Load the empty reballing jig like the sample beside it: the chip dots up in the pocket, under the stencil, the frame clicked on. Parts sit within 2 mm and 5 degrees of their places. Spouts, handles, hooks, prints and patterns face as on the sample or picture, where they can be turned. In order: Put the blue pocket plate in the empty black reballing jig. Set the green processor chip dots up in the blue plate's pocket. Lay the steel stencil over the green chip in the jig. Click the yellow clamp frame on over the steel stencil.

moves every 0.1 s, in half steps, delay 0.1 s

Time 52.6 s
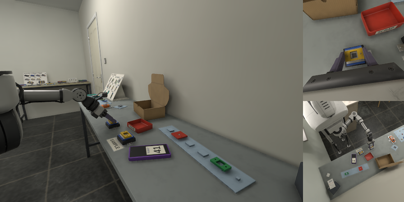C514 R445571431556574538556500417054e347518347

hold
hold
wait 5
R500500500500500500510
R500500500500500500507
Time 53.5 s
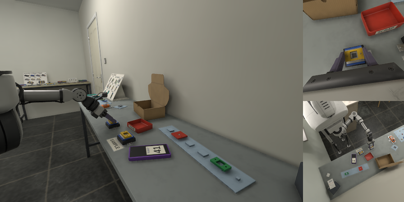C514 R445571431556574538556500417054e347518347

hold
hold
R500498500500500500508
R500490500
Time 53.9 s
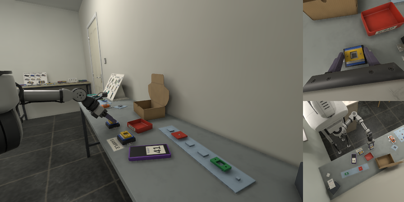C514 R445571431556574538556500417061e347518347

R498478500500500502500
R492462495
R487448490
R479438486
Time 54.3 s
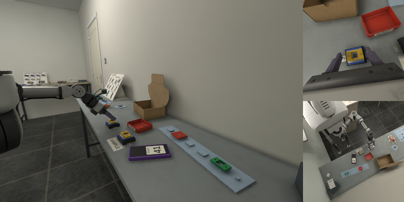C514 R443564430555574538556500417072e346514346

R474436483
R476444483
R479456486
R487470490
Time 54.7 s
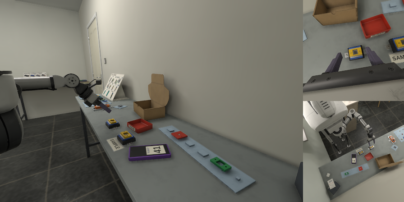C514 R439553427555574538556500417072e344511341

R492482495
R496492498
hold
hold
